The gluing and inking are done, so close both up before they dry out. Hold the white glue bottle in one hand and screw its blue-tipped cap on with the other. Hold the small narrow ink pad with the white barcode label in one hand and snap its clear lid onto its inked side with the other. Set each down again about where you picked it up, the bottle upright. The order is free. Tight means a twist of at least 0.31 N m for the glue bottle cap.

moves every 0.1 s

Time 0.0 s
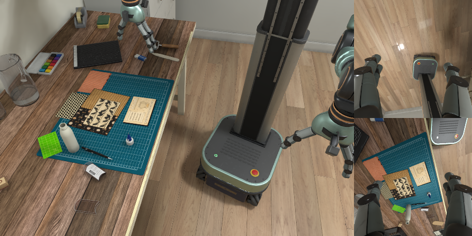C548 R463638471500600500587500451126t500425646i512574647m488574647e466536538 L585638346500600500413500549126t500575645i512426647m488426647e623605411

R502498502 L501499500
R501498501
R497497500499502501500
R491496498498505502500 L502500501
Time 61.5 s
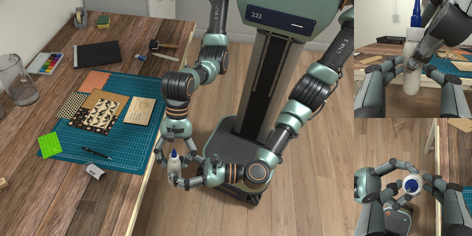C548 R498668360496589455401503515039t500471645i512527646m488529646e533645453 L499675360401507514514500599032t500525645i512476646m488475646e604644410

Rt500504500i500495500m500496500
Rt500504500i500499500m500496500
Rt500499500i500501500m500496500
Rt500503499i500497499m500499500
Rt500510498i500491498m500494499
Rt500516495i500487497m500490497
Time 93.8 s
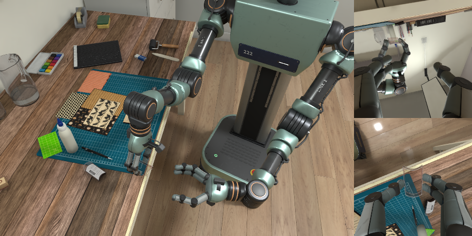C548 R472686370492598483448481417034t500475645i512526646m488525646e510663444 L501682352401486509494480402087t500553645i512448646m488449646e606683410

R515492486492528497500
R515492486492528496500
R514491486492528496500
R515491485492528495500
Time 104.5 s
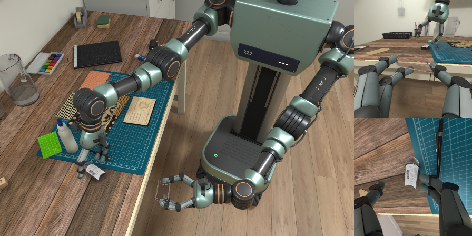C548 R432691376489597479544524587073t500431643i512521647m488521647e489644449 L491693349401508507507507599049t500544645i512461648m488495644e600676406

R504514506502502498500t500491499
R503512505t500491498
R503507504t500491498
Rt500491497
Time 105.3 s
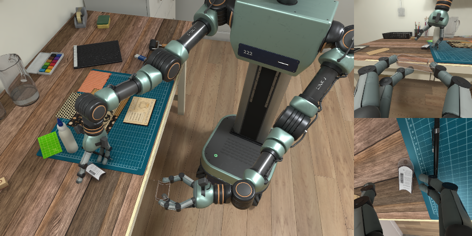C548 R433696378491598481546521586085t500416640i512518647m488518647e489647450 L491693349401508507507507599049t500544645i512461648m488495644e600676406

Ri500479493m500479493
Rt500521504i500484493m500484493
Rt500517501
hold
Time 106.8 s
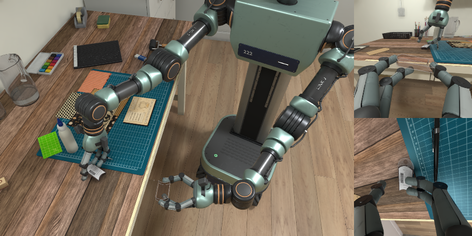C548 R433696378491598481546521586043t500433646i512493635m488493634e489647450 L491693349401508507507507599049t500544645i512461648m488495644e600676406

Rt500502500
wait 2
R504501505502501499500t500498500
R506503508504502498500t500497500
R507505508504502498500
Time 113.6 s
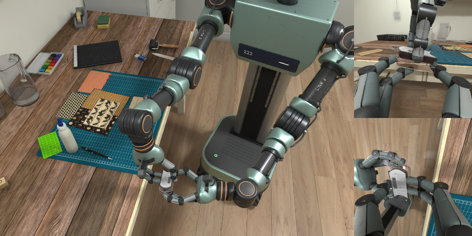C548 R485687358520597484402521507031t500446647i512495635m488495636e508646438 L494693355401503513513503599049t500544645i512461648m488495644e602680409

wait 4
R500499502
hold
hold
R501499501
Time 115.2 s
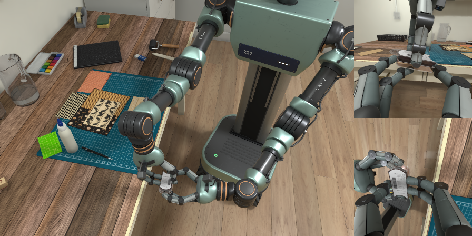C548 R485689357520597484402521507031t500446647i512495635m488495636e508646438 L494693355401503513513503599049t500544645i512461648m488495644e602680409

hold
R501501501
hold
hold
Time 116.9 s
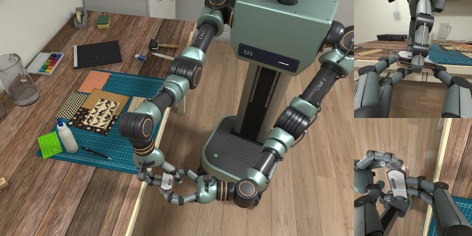C548 R485689357520597484402521507048t500429645i512495635m488495636e508646438 L494693355401503513513503599049t500544645i512461648m488495644e602680409

R501499502t500498500m500499500
Rt500499500m500498498
Rt500499500
Rt500498499m500497497
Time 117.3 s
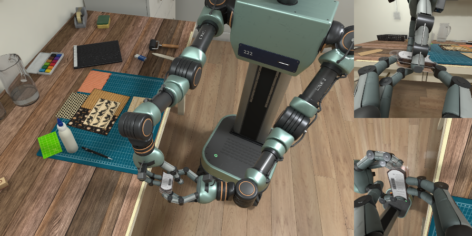C548 R485689357520597484402521507050t500428645i512495635m488494635e508646438 L494693355401503513513503599049t500545645i512461648m488495644e602680409

Rm500496497
Rt500498500m500495497
hold
Rt500500501m500497499
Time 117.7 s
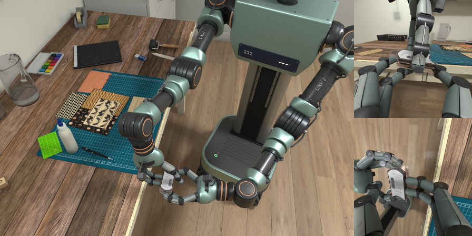C548 R485689357520597484402521507050t500425644i512494634m488491633e508646438 L494693355401503513513503599049t500544645i512461648m488495644e602680409

Rt500502501m500499501
Rm500501502
Rt500502500m500504503
Rt500500499m500505503
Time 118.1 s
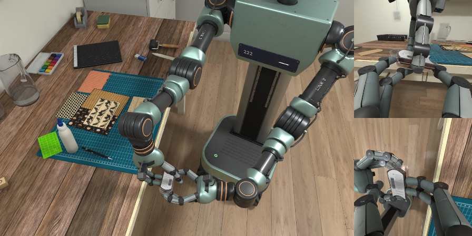C548 R485690357520597484402521507049t500428645i512494634m488493635e508646438 L494693355401503513513503599049t500544645i512461648m488495644e602680409

Rm500505502
Rt500501500m500503500
Rm500501499
Rt500501500m500498498
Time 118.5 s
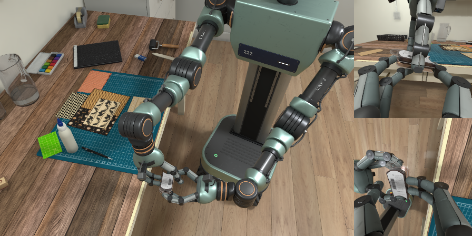C548 R485690357520597484402521507050t500428645i512495635m488496635e508646438 L494693355401503513513503599049t500545645i512461648m488495644e602680409

R499499502t500498500m500497499
R497499502499500501500
R497501501498500502500
R500503501497500503500t500502501
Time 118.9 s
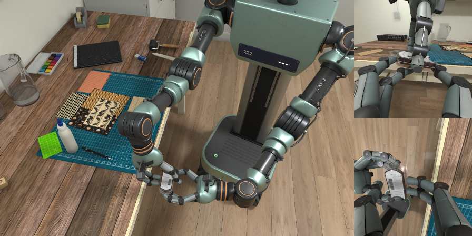C548 R484690357518597482402519507051t500426645i512495635m488493635e508647438 L494693355401503513513503599049t500545645i512461648m488495644e602680409

R503502501t500506501
R504501501
Rt500504500
Rt500505500
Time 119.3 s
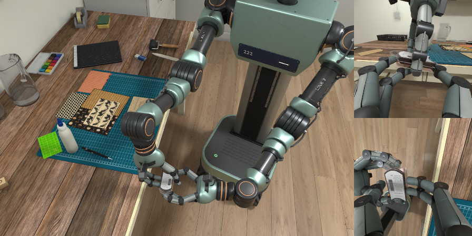C548 R484691357517597481402518506044t500432646i512495635m488493635e509650439 L494693355401503513513503599049t500545645i512461648m488495644e602680409

hold
Rt500501500m500499499
hold
R500500501t500498500
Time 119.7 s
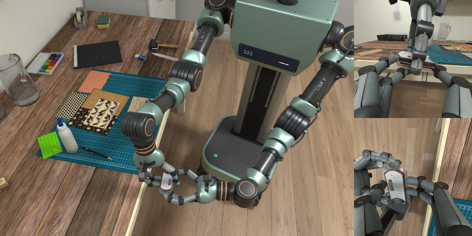C548 R484691357517597481402518506042t500434646i512495635m488493634e509650439 L494693355401503513513503599049t500545645i512461648m488495644e602680409

R500501501
R500501501t500499500
hold
Rm500501501
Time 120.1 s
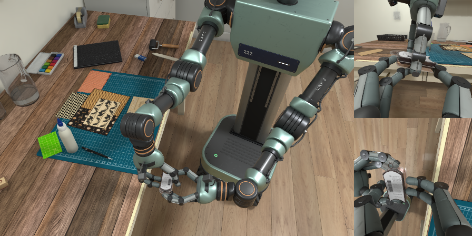C548 R484692357517597481402518506043t500433646i512495635m488492634e509650439 L494693355401503513513503599049t500545645i512461648m488495644e602680409

Rt500501500
Rt500504501i500496497m500498498
Rt500509502
Rt500509502i500496497m500498497
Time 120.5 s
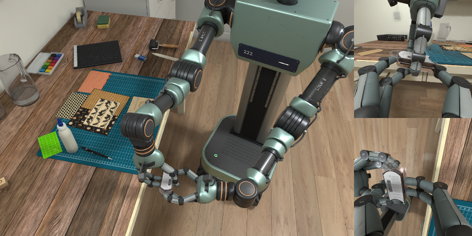C548 R484692357517597481402518506036t500438647i512492633m488492633e509650439 L494693355401503513513503599049t500545645i512461648m488495644e602680409

Rt500507501
Rt500508501i500496496m500498497
Rt500509501i500494495m500497497
Rm500496497
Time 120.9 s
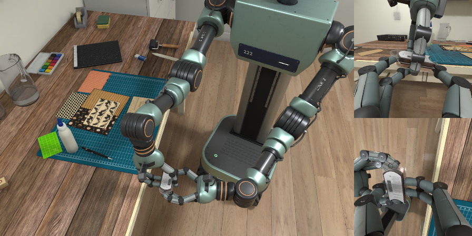C548 R484692357517597481402518507033t500441647i512492632m488491631e509650439 L494693355401503513513503599050t500545645i512461648m488495644e602680409

Ri500494495m500495497
hold
Ri500494495
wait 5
R502497501
hold
hold
L501500501501500500500
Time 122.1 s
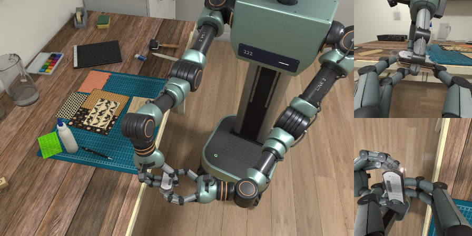C548 R484692357517597481402518507033t500441647i512491632m488491631e509650439 L494693355401503513513503599050t500545645i512461648m488495644e602680409

Rt500502501i500501502m500501502
Rt500485497i500507505m500507505
Ri500507505m500507505 L500499502
Rt500486496i500507504m500507504
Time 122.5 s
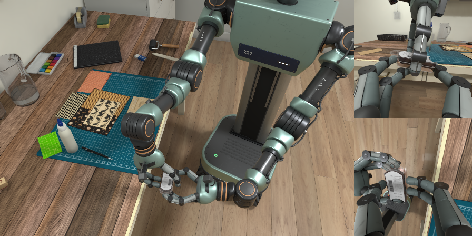C548 R484691357517597481402518506043t500435647i512495635m488494634e509650438 L494693355401503513513502599050t500545645i512461648m488495644e602680409

Rt500496499i500508504m500507504
Ri500508504m500508504
Rt500502502i500508504m500508504
Ri500508504m500508504
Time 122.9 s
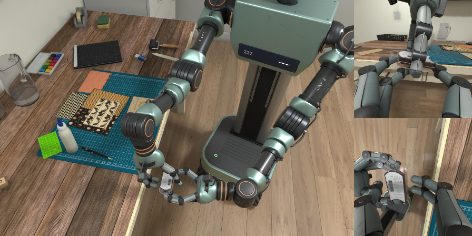C548 R484691357517597481402518506061t500427645i512505640m488504640e509650439 L494693355401503513513502599050t500545645i512461648m488495644e602680410

Rt500500501i500508504m500508504
Rt500497499i500508503m500508503
Rt500496499i500508503m500508503
Rt500496499i500508503m500508503
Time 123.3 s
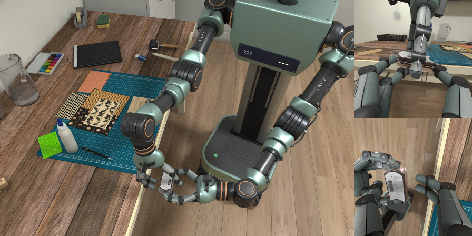C548 R484691357517597481402518506071t500425645i512514644m488513644e509650439 L494693355401503513513502599050t500545645i512461648m488495644e602680410

Ri500508502m500508502
Ri500507501m500507501
Ri500506501m500506501
Ri500506500m500507500
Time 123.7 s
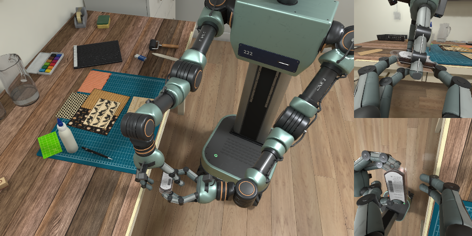C548 R484691357517597481402518506082t500422645i512522646m488521646e509650439 L494693355401503513513502599050t500545645i512461648m488495644e602680410

R501499502i500506500m500507500
Ri500506500m500506501
Ri500506500m500507501
Ri500505500m500505500
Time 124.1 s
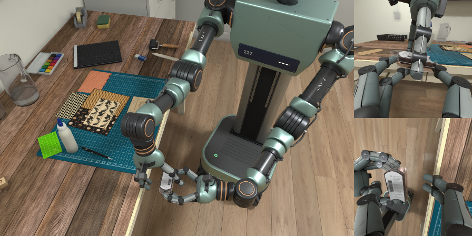C548 R484692357517597481402518506089t500422645i512529647m488528647e509650439 L494693355401503513513502599050t500545645i512461648m488495644e602680410

R501499501
R502499501499500501500
R506497501496502504500m500501500
R510496502493503507500
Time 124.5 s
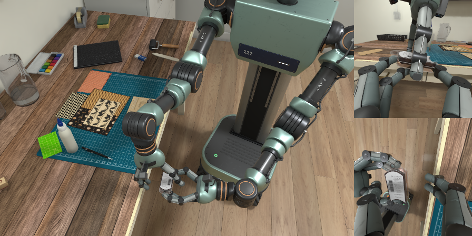C548 R485691357514597479402516507093t500423645i512532647m488532646e510653439 L494693355401503513513502599050t500545645i512461648m488495644e602680410

R513495503491504509500
R513495503491504510500
R513495503491504509500
R511495503492503508500
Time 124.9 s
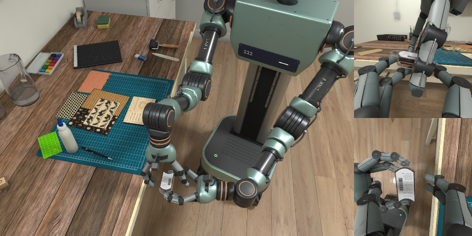C548 R489690357502594467401506511093t500423645i512533647m488532647e520667443 L494693355401503513513502599050t500545645i512461648m488495644e602680409

R507497502495502505500
hold
hold
hold
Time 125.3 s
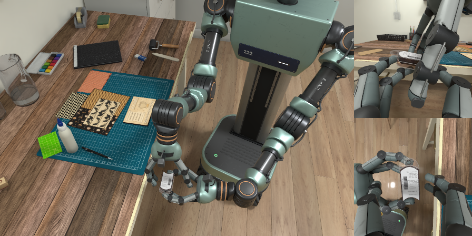C548 R491689357495592462401500513093t500423645i512533647m488532647e524671444 L494693355401503513513502599050t500545645i512461648m488495644e602680409

hold
R503499501t500507501i500498500m500498500
R505499500t500514501
R505499500
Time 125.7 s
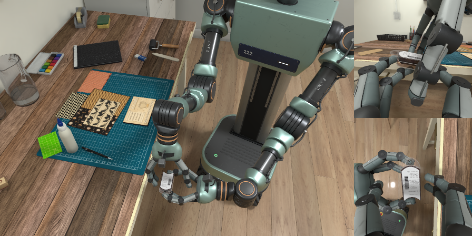C548 R492689357495592462401501513085t500429646i512532647m488531647e524671444 L494693355401503513513502599050t500545645i512461648m488495644e602680409

Rt500516500
Rt500519499
Rt500520499
Rt500517500
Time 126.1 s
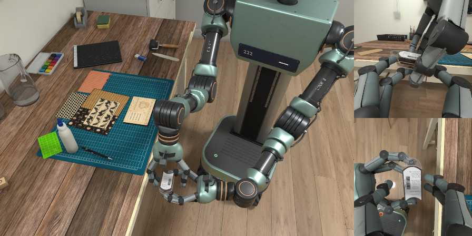C548 R492689357495592462401501513062t500451645i512531647m488531647e525671444 L494693355401503513513502599050t500545645i512461648m488495644e602680409

Rt500513500
Rt500512500
Rt500502500i500497500m500497500
Rt500503500i500499500m500499500
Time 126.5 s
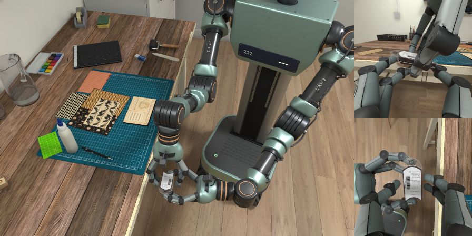C548 R492689357495592462401501513049t500465646i512531647m488531647e525671444 L494693355401503513513502599050t500545645i512461648m488495644e602680409

Rt500502500i500498500m500498500
Rt500503500i500497500m500497500
Rt500505500i500495500m500495500
Rt500505500i500495500m500495500
Rt500505500i500495500m500495500
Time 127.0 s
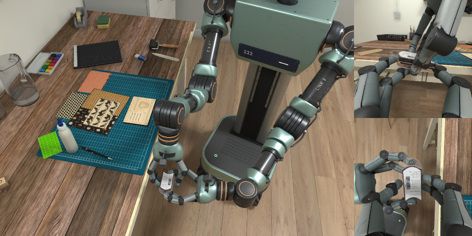C548 R492689357495592462401500513038t500470646i512525647m488525647e525671444 L494693355401503513513502599050t500545645i512461648m488495644e602680409

Rt500505500i500498500m500499500
Rt500505500i500501500
Rt500503499i500497499m500497499
Rt500506498i500494498m500494498
Rt500509497i500490497m500490497
Rm500491498
Ri500491498
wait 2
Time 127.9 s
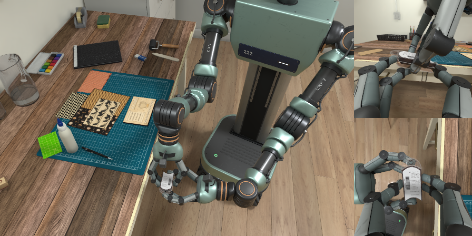C548 R492689357495592462401500513033t500473645i512524646m488524646e525671444 L494693355401503513513502599051t500546645i512460648m488495644e602680409

Lt500494500i500510499
Lt500499500i500501500
Lt500502500i500499500m500498500
Lt500503500i500497500m500497500
Lt500504500i500496500m500495500
Lt500507500i500492500m500486501
Lt500512500i500487499m500471502
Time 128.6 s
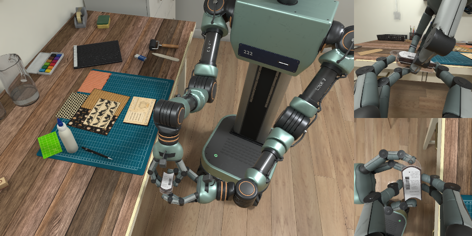C548 R492689357495592462401501513033t500473645i512523646m488523646e525671444 L494693355401503513513502599064t500552645i512454648m488486645e602680409

Lt500508500i500492499m500466502
Lt500502500i500498499m500469501
Lt500496500
Lt500494500
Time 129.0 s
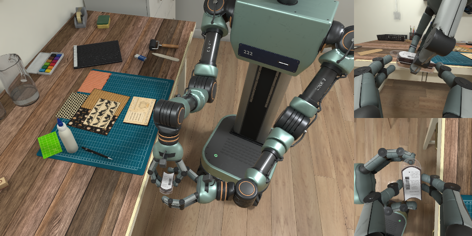C548 R492689357495592462401501513033t500473645i512523646m488523646e525671444 L494693355401503513513502599087t500555645i512450647m488452647e602680409

Lt500495500
L506498500
L515498499
L524499498
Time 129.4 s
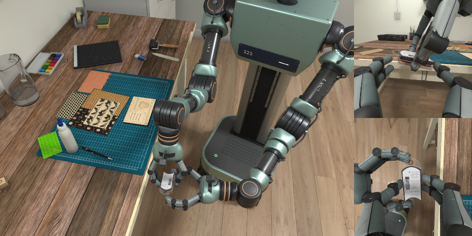C548 R492689357496592462401501513033t500473645i512523646m488523646e525671444 L498693355401503513513502599084t500552645i512450647m488451646e603681410

L530499497
L531498497
L530498498
L522498499
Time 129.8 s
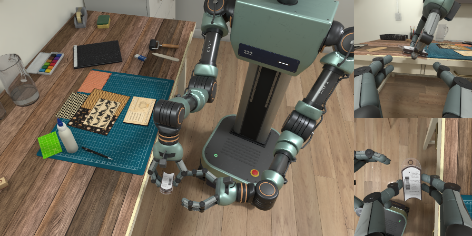C548 R492689357495592462401501513033t500473645i512523646m488523646e525671444 L510692353401503513513502599084t500552645i512450647m488451646e611688412

L511499500
hold
hold
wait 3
L500498500
